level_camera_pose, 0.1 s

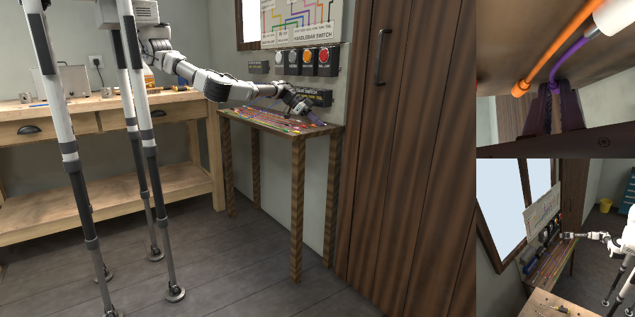R 344 286 1232, 70 63 -34, 44 -1 90, 11. Base. Camera 1061, -2 33 94, 100 5 0
R586571558570563466544499590011 B500500500

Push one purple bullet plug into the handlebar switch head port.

R586572558570563467544499590000
